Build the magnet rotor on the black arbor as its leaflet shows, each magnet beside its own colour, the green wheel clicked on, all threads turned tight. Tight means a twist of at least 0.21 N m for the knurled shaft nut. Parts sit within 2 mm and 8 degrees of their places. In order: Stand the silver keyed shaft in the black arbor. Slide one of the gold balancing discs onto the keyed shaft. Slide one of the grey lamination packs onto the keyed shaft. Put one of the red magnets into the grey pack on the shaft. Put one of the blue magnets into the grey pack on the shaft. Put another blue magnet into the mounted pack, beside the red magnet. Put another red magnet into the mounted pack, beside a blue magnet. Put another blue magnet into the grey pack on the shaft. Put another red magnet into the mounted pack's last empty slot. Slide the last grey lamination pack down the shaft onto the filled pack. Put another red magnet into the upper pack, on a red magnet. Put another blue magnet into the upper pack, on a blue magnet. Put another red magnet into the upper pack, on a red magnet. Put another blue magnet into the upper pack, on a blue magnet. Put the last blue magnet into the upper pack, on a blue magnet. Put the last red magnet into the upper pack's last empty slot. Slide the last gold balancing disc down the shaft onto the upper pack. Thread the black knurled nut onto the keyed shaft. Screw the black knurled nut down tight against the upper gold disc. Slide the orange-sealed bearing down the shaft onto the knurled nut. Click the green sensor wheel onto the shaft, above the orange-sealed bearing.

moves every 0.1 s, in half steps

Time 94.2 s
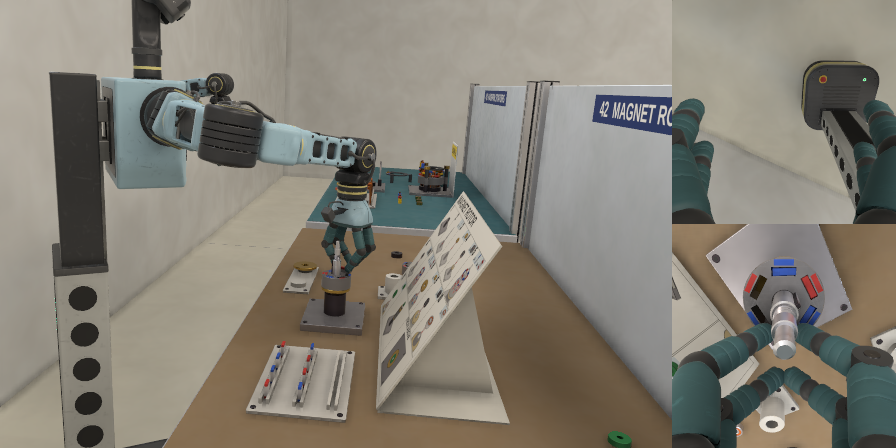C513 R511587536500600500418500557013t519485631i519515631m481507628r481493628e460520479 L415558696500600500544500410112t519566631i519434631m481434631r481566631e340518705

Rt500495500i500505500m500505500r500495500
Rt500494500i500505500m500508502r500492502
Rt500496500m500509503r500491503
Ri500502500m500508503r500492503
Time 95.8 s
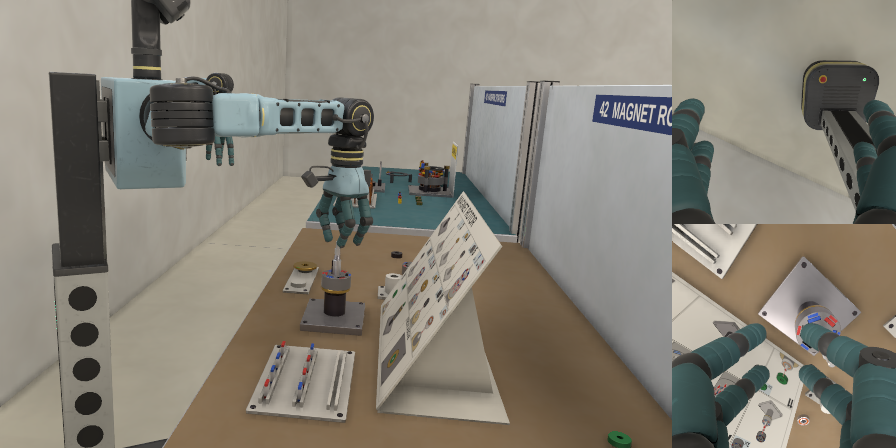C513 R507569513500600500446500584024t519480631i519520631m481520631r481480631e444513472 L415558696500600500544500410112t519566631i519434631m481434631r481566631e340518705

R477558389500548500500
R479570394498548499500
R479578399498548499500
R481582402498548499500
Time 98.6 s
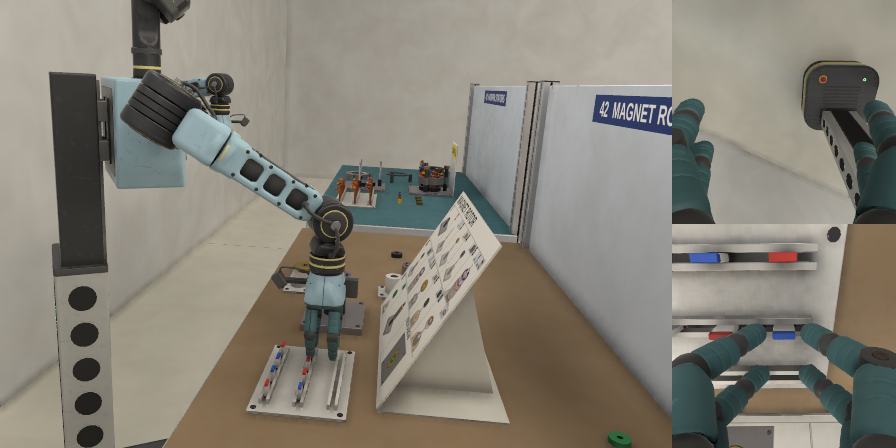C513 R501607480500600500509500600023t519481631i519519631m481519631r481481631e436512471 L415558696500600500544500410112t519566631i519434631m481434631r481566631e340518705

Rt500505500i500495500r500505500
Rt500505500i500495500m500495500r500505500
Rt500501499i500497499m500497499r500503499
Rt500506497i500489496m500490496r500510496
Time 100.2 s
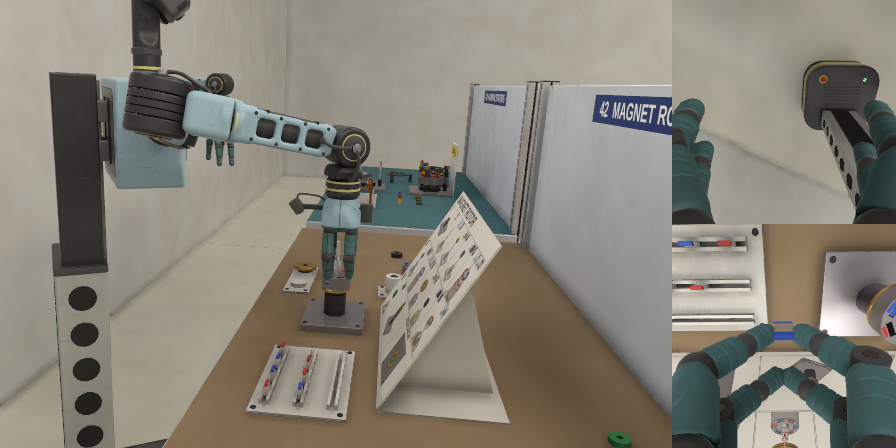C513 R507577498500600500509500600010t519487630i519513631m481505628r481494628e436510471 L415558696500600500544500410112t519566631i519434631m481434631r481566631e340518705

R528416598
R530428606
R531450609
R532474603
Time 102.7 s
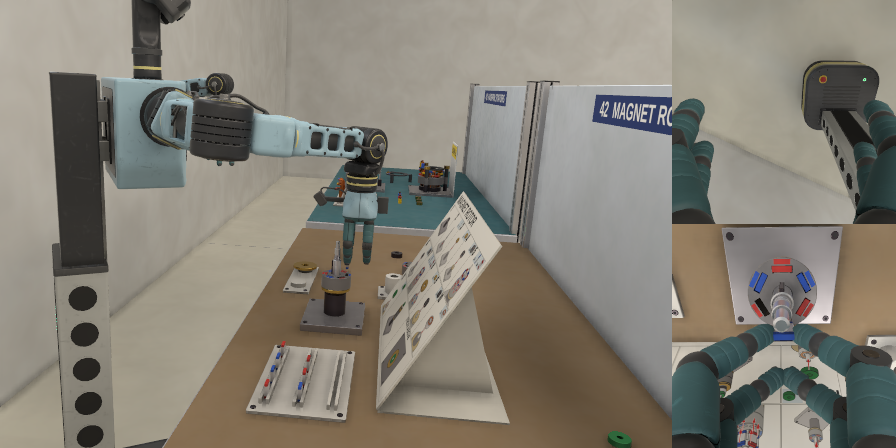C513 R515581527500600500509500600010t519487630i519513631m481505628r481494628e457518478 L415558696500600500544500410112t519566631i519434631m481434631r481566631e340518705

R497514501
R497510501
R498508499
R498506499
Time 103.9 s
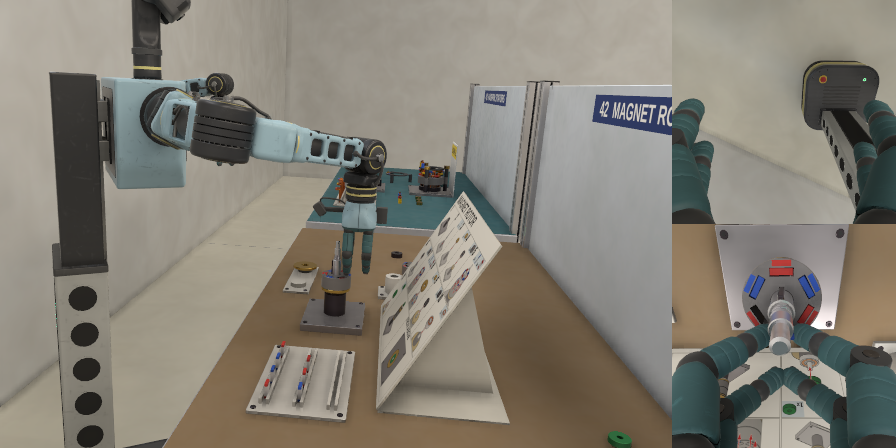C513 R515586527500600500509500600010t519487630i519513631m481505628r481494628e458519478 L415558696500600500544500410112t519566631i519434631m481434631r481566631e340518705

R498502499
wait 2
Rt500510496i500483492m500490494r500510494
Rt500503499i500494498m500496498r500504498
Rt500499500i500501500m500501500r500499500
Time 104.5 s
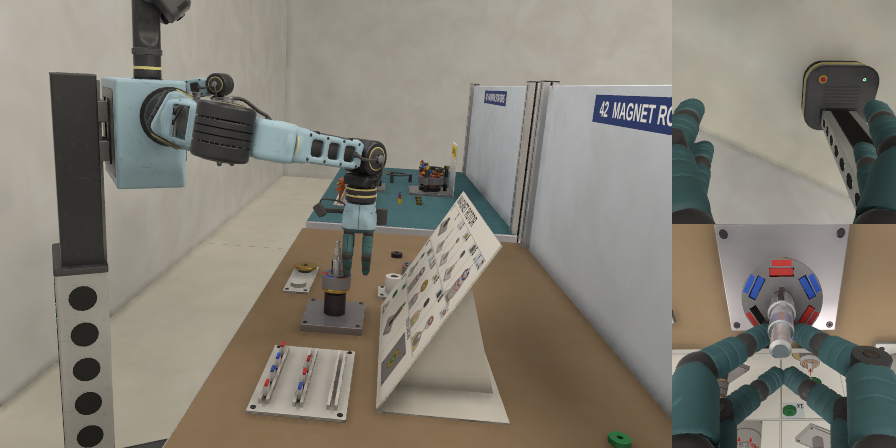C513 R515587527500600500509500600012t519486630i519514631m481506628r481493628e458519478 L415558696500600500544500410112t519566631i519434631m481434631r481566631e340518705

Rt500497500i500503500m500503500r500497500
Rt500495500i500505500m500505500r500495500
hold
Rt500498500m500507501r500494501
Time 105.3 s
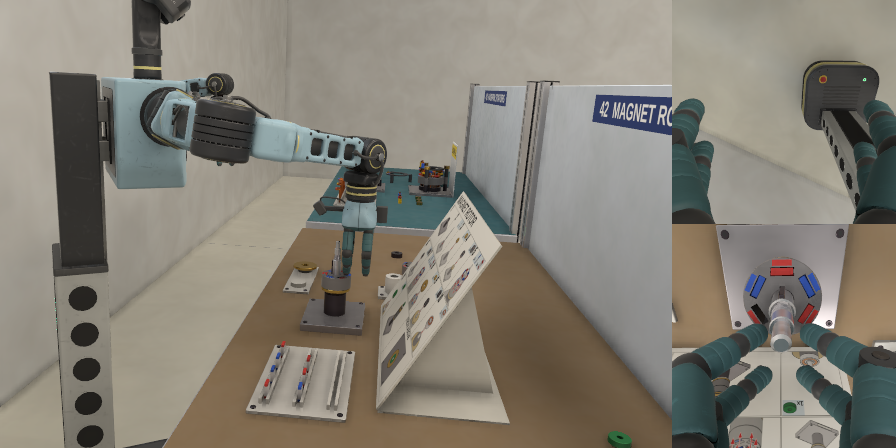C513 R515585527500600500509500600023t519480631i519519631m481518630r481482630e458519478 L415558696500600500544500410112t519566631i519434631m481434631r481566631e340518705

R497416501
R497400498
R494406485
R489428466
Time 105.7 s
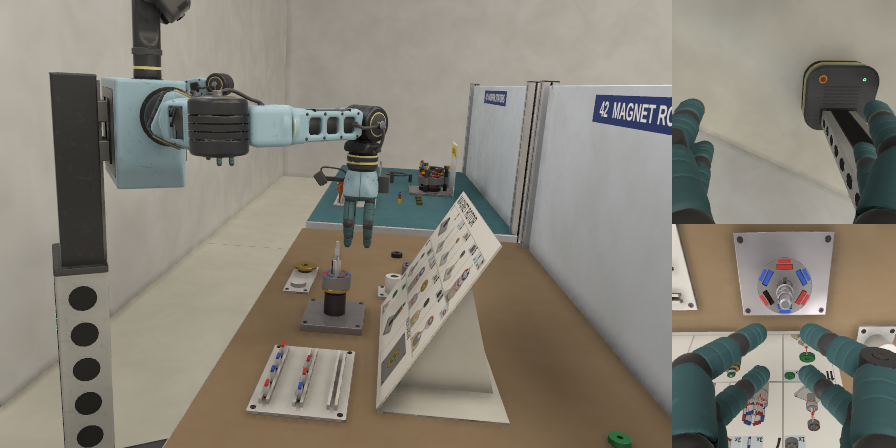C513 R515569526500600500509500600023t519480631i519520631m481520631r481480631e456517477 L415558696500600500544500410112t519566631i519434631m481434631r481566631e340518705

R482462435e456484480
R474494407e432480474
R469524388e423482473
R466544380e417476476
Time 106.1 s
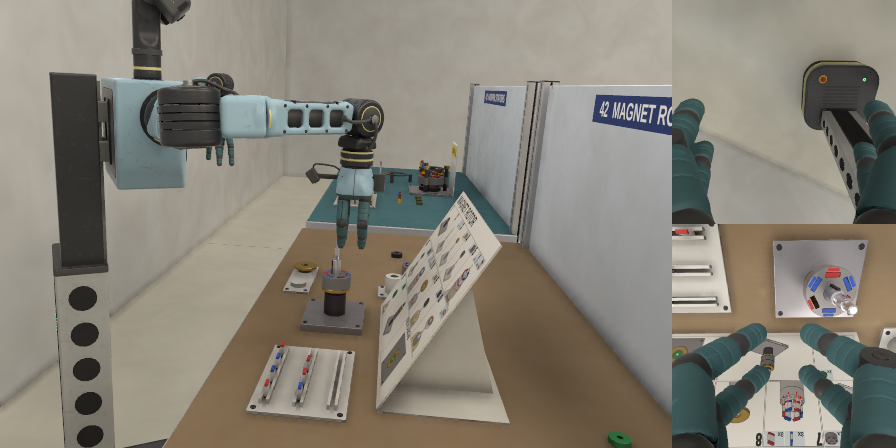C513 R511569511500600500509500600023t519480631i519520631m481520631r481480631e446514473 L415558696500600500544500410112t519566631i519434631m481434631r481566631e340519705

R467556383e429480483
R468564386
R469566388
R469570388
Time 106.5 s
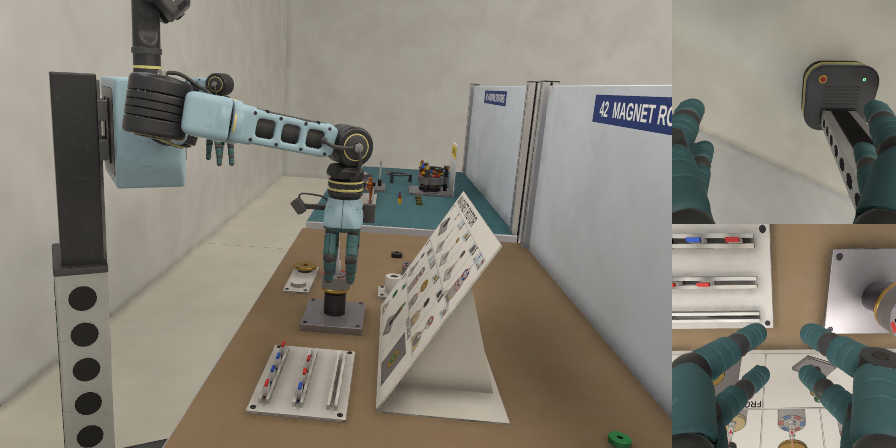C513 R506580491500600501509499600023t519480631i519520631m481520631r481480631e435510471 L415558696500600500544500410112t519566631i519434631m481434631r481566631e340518705

R469570388
R469570391
R472574402
R475578417
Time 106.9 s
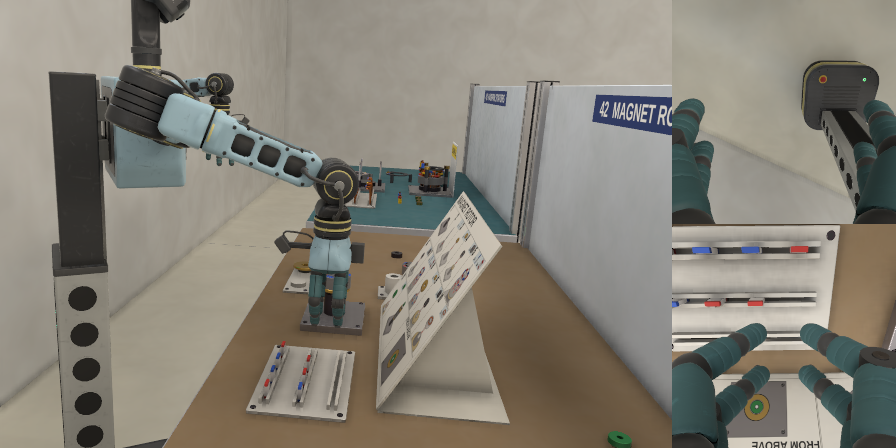C513 R501592474500600501509499600023t519480631i519520631m481520631r481480631e430509470 L415558696500600500544500410112t519566631i519434631m481434631r481566631e340518705

R483574445
R491564472
R496542491
hold
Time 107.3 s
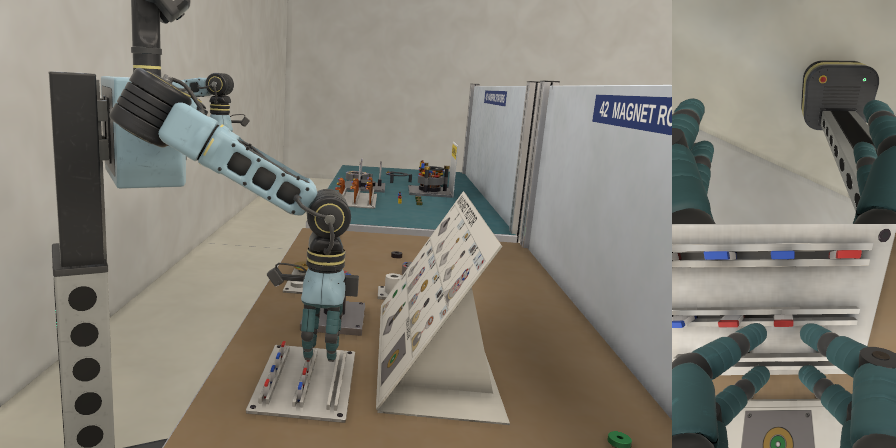C513 R500603468500600500509500600023t519480631i519520631m481520631r481480631e433511470 L415558696500600500544500410112t519566631i519434631m481434631r481566631e340518705

R498506499498500499500
hold
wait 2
R497502501
R497504501
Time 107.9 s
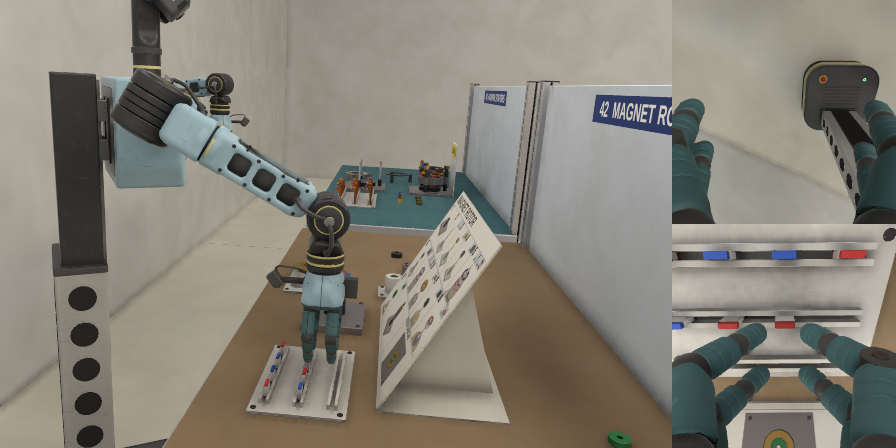C513 R500603468500600500509500600023t519480631i519520631m481520631r481480631e433511470 L415558696500600500544500410112t519566631i519434631m481434631r481566631e340518705

R497508501
R497510501
R499516502
R497520501
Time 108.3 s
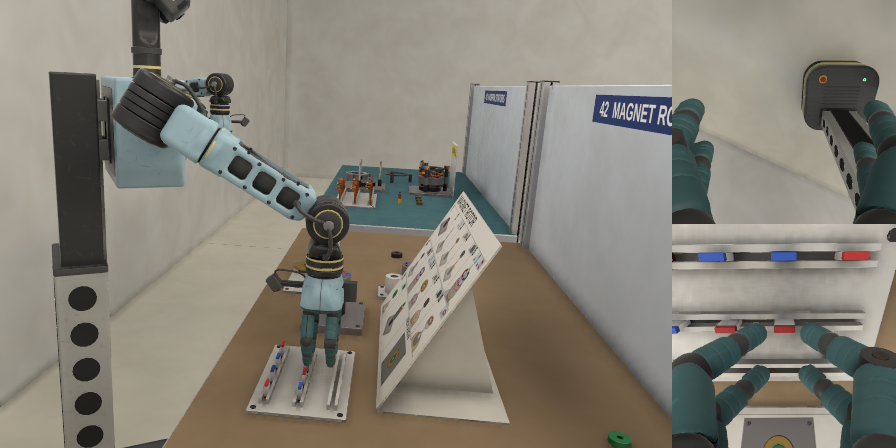C513 R500605468500600500509500600023t519480631i519520631m481520631r481480631e434511470 L415558696500600500544500410112t519566631i519434631m481434631r481566631e340518705

R497516501
hold
hold
hold
Rt500506500i500495500m500496500r500504500
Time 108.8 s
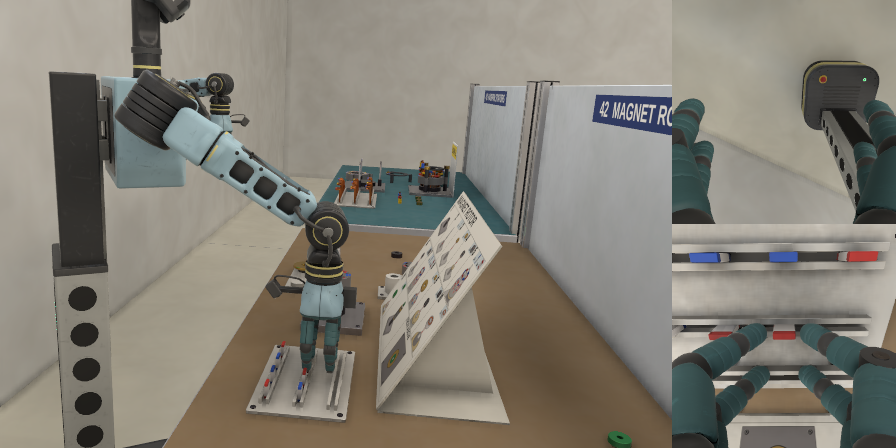C513 R500607468500600500509500600023t519480631i519520631m481520631r481480631e435512470 L415558696500600500544500410112t519566631i519434631m481434631r481566631e340518705

hold
Rt500506499m500496500
Rt500505499i500495500m500496500r500504500
Rt500501500i500499500m500496500r500504500
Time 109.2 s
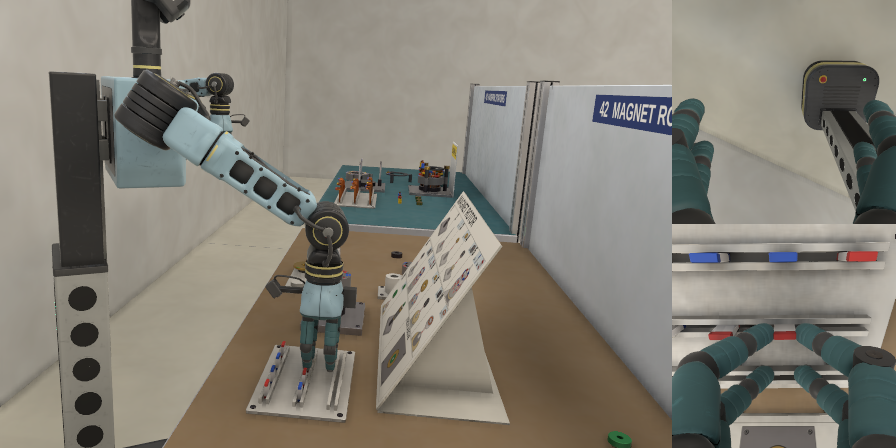C513 R500607468500600500509500600014t519486631i519516631m481515631r481484631e435512470 L415558696500600500544500410112t519566631i519434631m481434631r481566631e340518705

Rm500496500
Rt500503499i500495498m500497499r500502499
Rt500509497i500486495m500490496r500510496
Rt500514493i500478490m500483491r500517491
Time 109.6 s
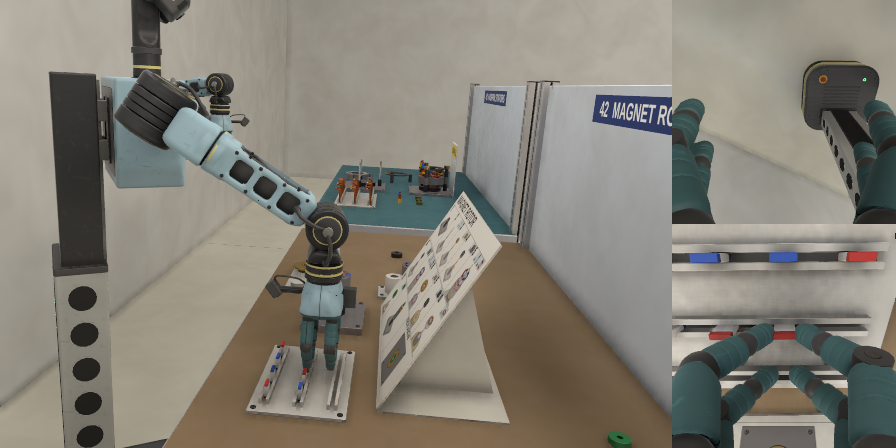C513 R500607468500600500509500600012t519487631i519515631m481510630r481489630e435512470 L415558696500600500544500410112t519566631i519434631m481434631r481566631e340518705

Rt500515493i500477489m500482491r500518491
R500494500t500515493i500476489
R499474502500504500500r500513494
R501450507500512500500e476494498
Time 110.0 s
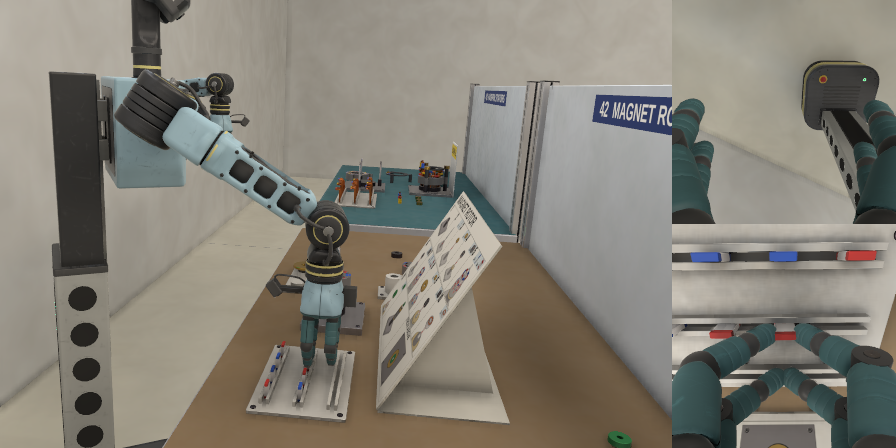C513 R500606468500600500509500600010t519488630i519514631m481505627r481494627e434511470 L415558696500600500544500410112t519566631i519434631m481434631r481566631e340518705

R502428524500524500500
R507416545500534500500
R511414566500542500500
R514418581500544500500
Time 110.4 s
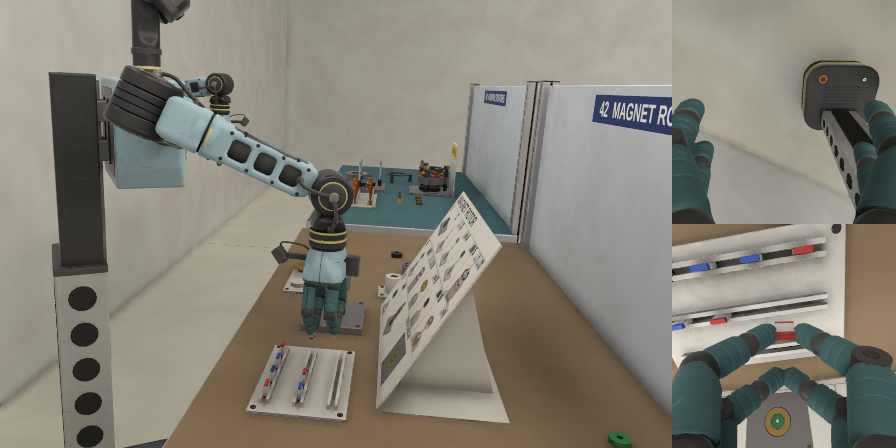C513 R501593474500600499526500596010t519488630i519514631m481505628r481494628e430509470 L415558696500600500544500410112t519566631i519434631m481434631r481566631e340518705

R516422589500546500500
R517424592502546501500
R517426592502546501500
R516426594502546501500
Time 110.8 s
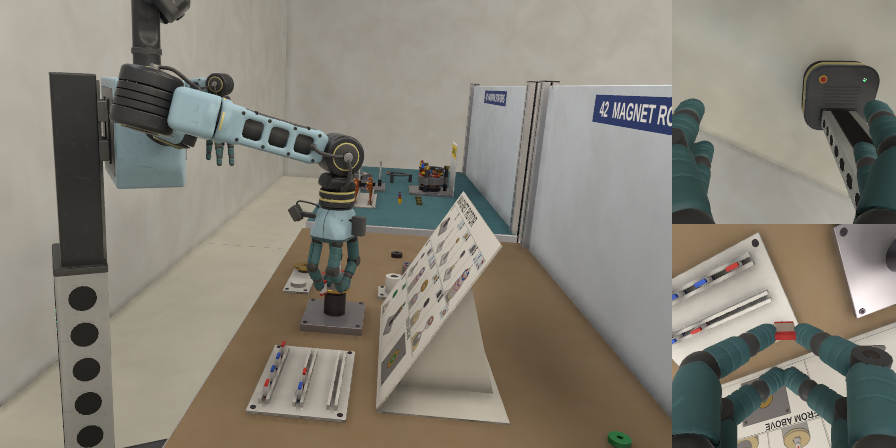C513 R504580489500600499551500586010t519488630i519514631m481505628r481494628e432508471 L415558696500600500544500410112t519566631i519434631m481434631r481566631e340518705

R518426595500546500500
R518428595500546500500
R516434594502546501500
R515442591502546501500
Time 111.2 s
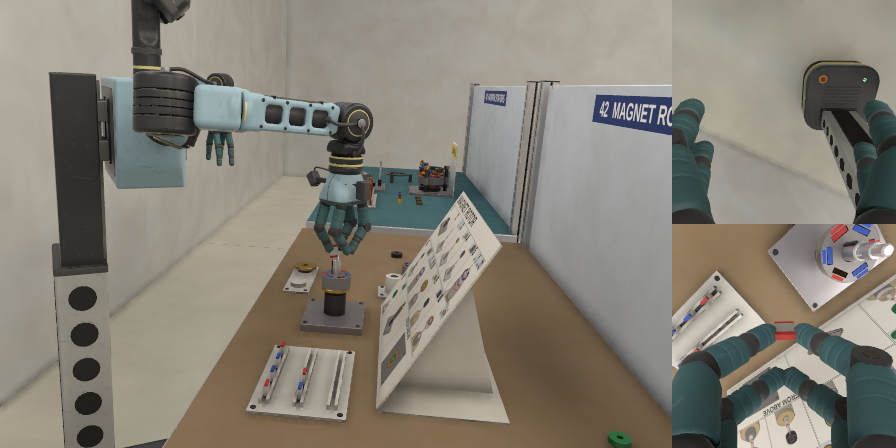C513 R507568505500600499572501570010t519488630i519514631m481505628r481494628e439510471 L415558696500600500544500410112t519566631i519434631m481434631r481566631e340518705

R514464581503546499500
R512488569501544498500
R506524547500538500500
R503552527502530501500
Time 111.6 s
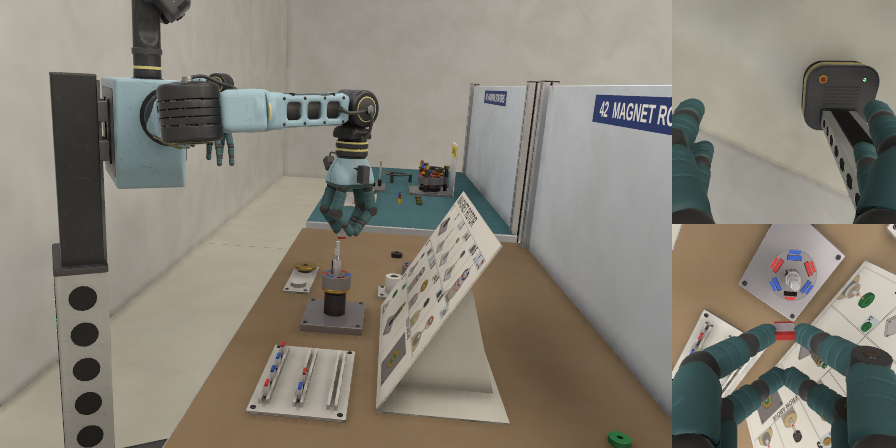C513 R509565517500600499587500549010t519488630i519514631m481505628r481494628e447513473 L415558696500600500543500410112t519566631i519434631m481434631r481566631e340518705

R499566511
R498562503
R497542501501502498500
hold
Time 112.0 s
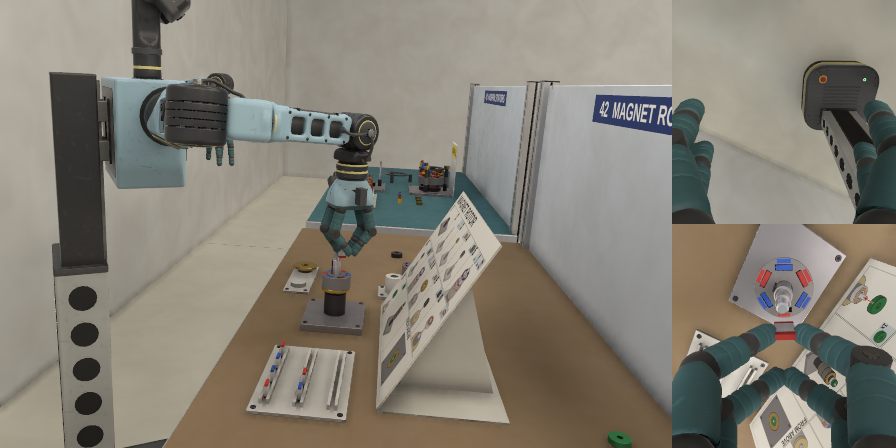C513 R510575519499600500591501542010t519488630i519514631m481505628r481494628e448513474 L415558696500600500544500410112t519566631i519434631m481434631r481566631e340518705

hold
hold
hold
R498502499
R498506499500502500500
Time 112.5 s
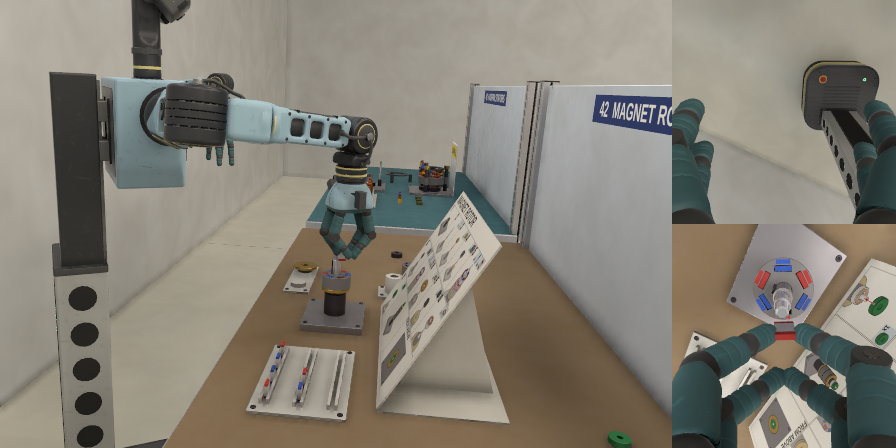C513 R510576519500600500591500542010t519488630i519514631m481505628r481494628e448513474 L415558696500600500544500410112t519566631i519434631m481434631r481566631e340518705

R498510499
R498512499
R498514499
R498514499
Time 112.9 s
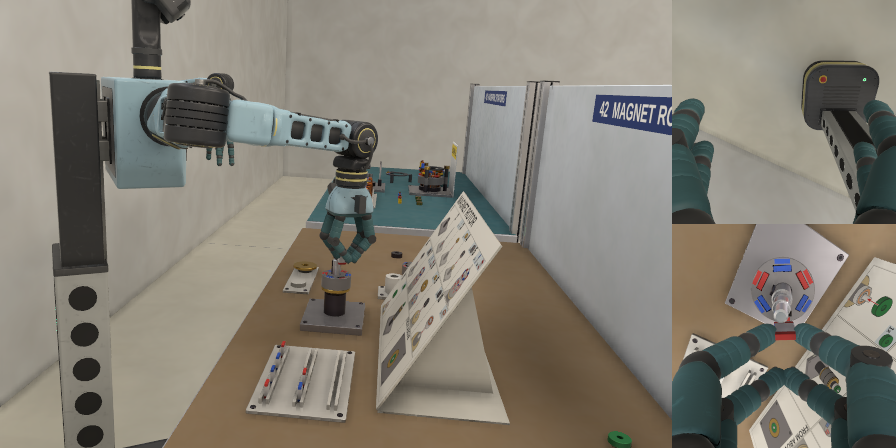C513 R510578519500600500591500541010t519488630i519514631m481505628r481494628e449513474 L415558696500600500544500410112t519566631i519434631m481434631r481566631e340518705

R496514500
R496512500
R496512500
R498512499
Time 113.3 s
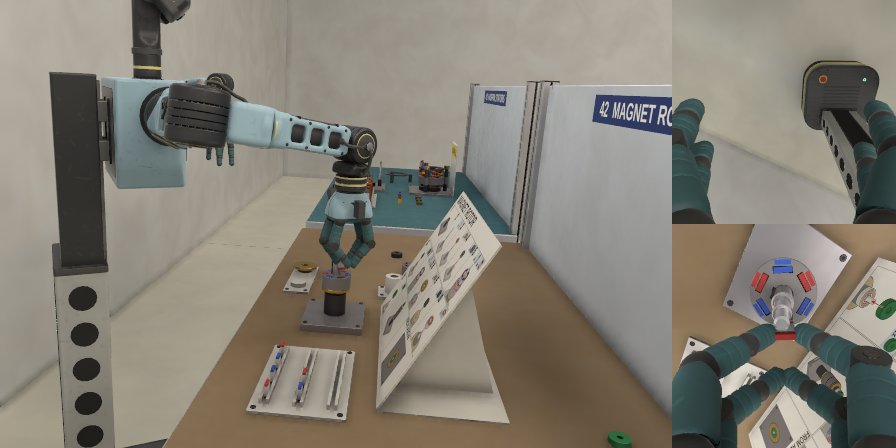C513 R510581519500600500591500541010t519488630i519514631m481505628r481494628e449513474 L415558696500600500544500410112t519566631i519434631m481434631r481566631e340518705

R498514499
R498514499
R498512499t500514494i500475487
R498510499
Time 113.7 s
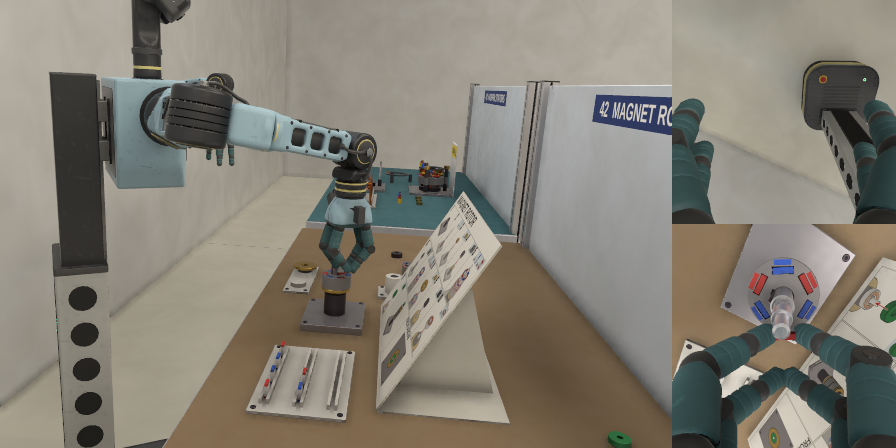C513 R510583519500600500591500541010t519488630i519514631m481505628r481494628e449514474 L415558696500600500544500410112t519566631i519434631m481434631r481566631e340518705

R498508499
R498506499
R498506499
R498506499
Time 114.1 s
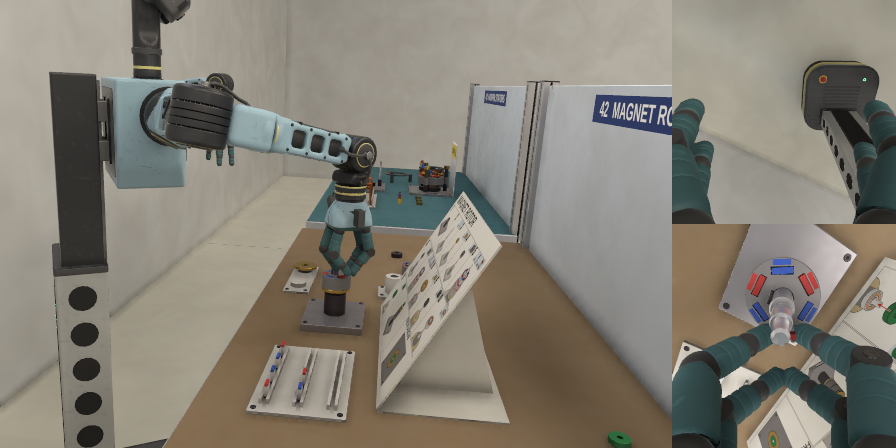C513 R510585519500600500591500541010t519488630i519514631m481505628r481494628e450514474 L415558696500600500544500410112t519566631i519434631m481434631r481566631e340518705

R497508501
R497508501
R497506501
R498506499
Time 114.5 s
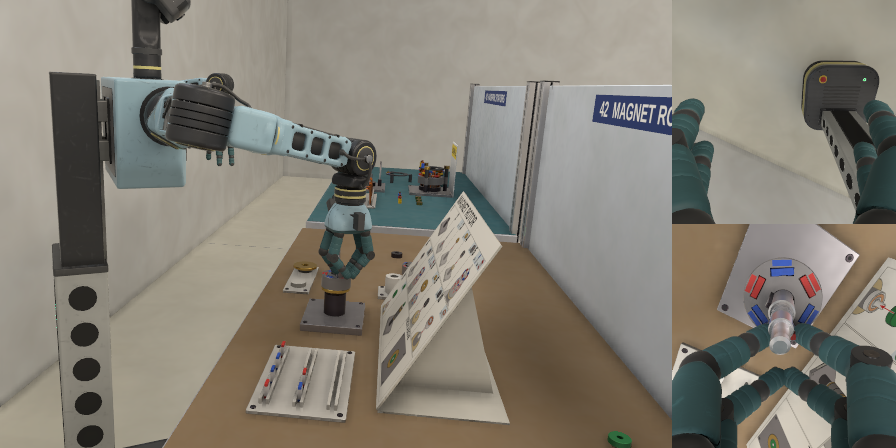C513 R510586519500600500591500541010t519488630i519514631m481505628r481494628e450514474 L415558696500600500544500410112t519566631i519434631m481434631r481566631e340518705

R498504499
hold
hold
R498500499
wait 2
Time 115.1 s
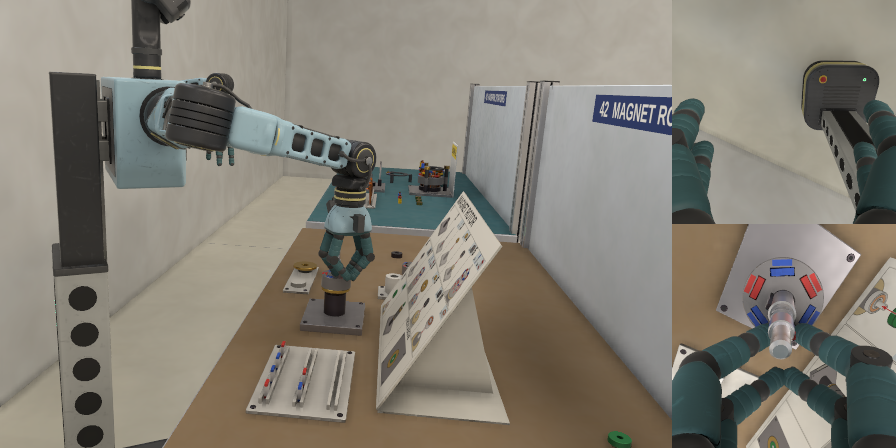C513 R510587519500600500591500541010t519488630i519514631m481505628r481494628e450514474 L415558696500600500544500410112t519566631i519434631m481434631r481566631e340518705

Rt500507498i500487495m500493497r500507497
Rt500499500i500499500m500501500r500501500
Rt500498500i500502500m500502500r500498500
Rt500496500i500504500m500504500r500496500
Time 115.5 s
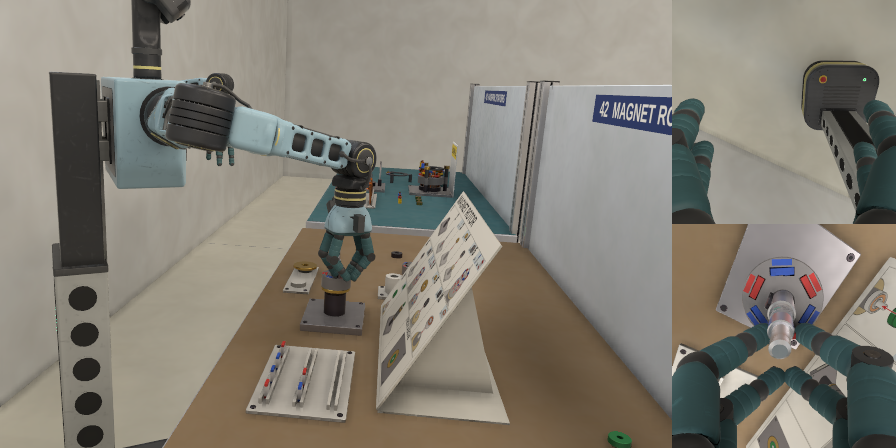C513 R510587519500600500591500541014t519485631i519516632m481508628r481493628e450514474 L415558696500600500544500410112t519566631i519434631m481434631r481566631e340518705

Rt500490500i500510499m500512501r500488501
Rt500477499i500522499m500525502r500474502
Rt500480500m500526503r500474503
Ri500514500r500480502
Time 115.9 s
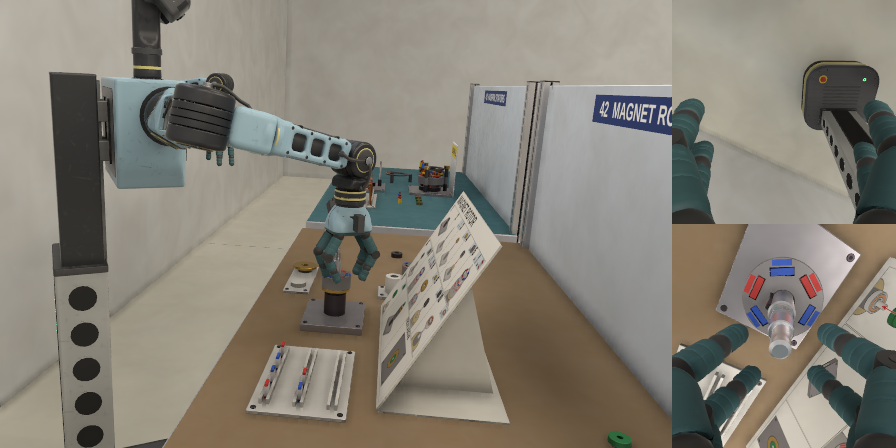C513 R510587519500600500591500541054t519465631i519534631m481530631r481470631e450514474 L415558696500600500544500410112t519566631i519434631m481434631r481566631e340518705

Rm500511501
Rm500505500r500495500
hold
hold
Rm500501500r500499500
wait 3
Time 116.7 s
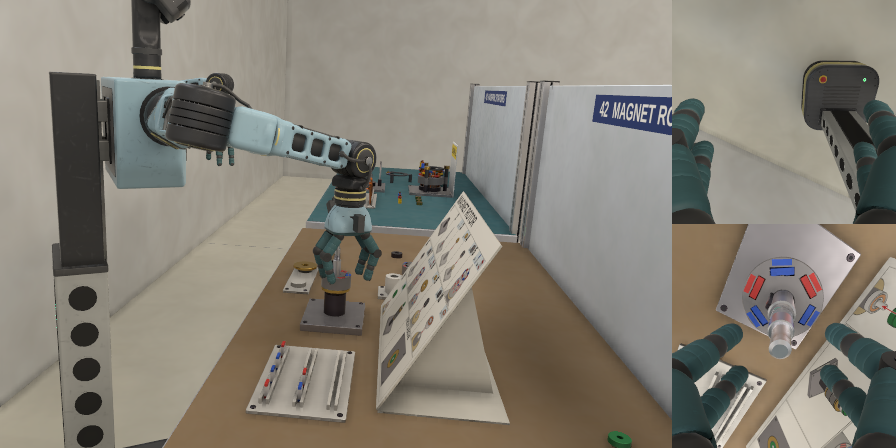C513 R510587519500600500591500541059t519462631i519538631m481538631r481462631e450514474 L415558696500600500544500410112t519566631i519434631m481434631r481566631e340518705

R497486501
R497460501e491506495
R498430499e490502497
R498404499
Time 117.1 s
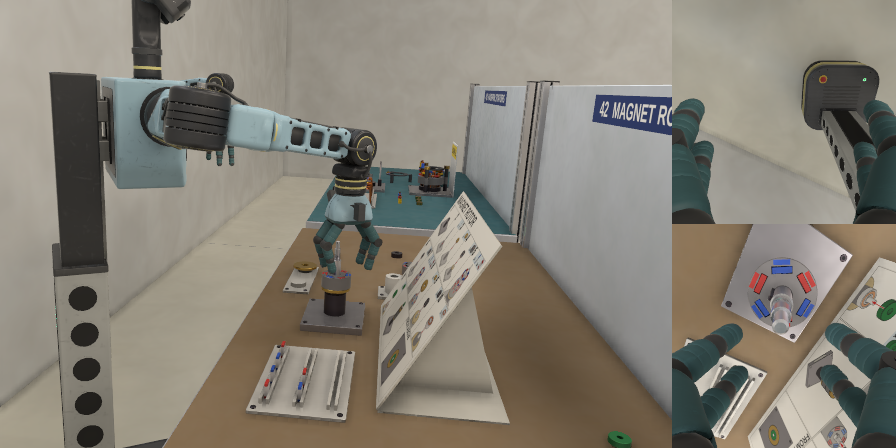C513 R510579519500600500591500541059t519462631i519538631m481538631r481462631e449514474 L415558696500600500544500410112t519566631i519434631m481434631r481566631e340518705

R500400509499486502500
R503412527499462502500
R510436556499440502500
R520462587500428500500
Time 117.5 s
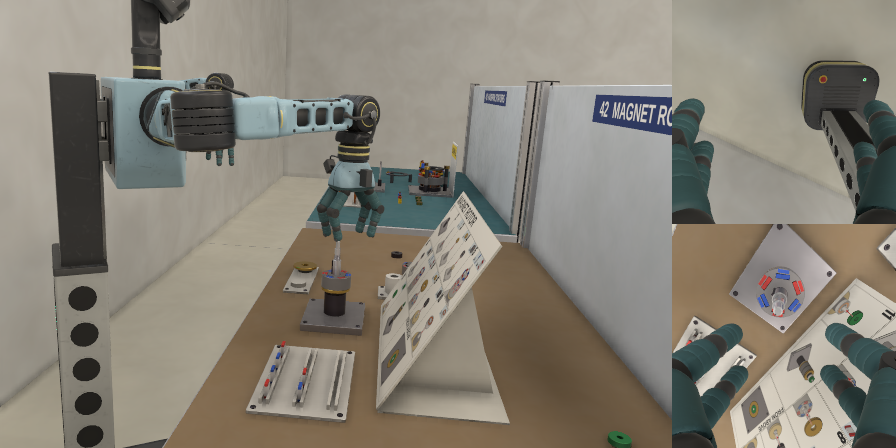C513 R511566524500600499580501560059t519462631i519538631m481538631r481462631e451515475 L415558696500600500544500410112t519566631i519434631m481434631r481566631e340518705

R524480612500424500500
R528492626500422500500
R528498630500422500500
R528500630500422500500
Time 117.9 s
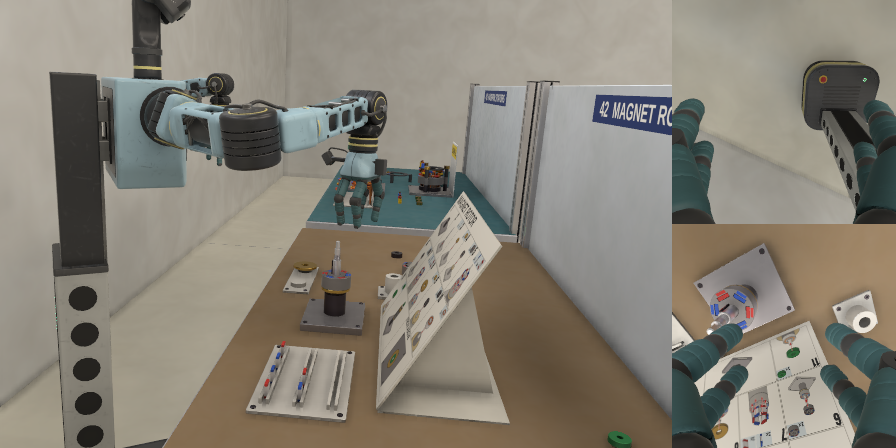C513 R516564545499600499545501589059t519462631i519538631m481538631r481462631e467521484 L415558696500600500543500410112t519566631i519434631m481434631r481566631e340518705

R532500628501424498500
R540500625503424499500e584524604
R552500621503424499500e575516608
R565500614501424498500e566510615
